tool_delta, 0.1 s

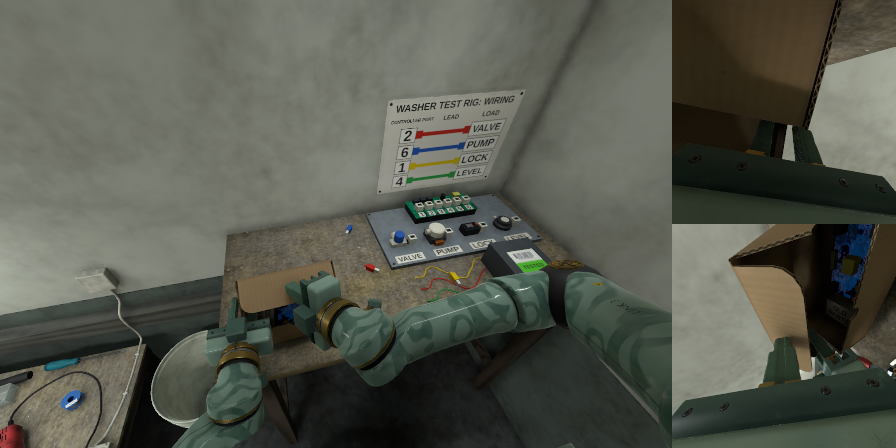R -81 437 296, -63 39 67, 10 90 -42, 0. L -198 517 317, -23 17 96, -97 -2 -23, 24. Base. Head -13 42. Camera 615, 0 67 74, 100 0 0

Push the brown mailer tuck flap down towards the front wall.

R500500501500500500501 L500500500500500500500 B500500500 E501500
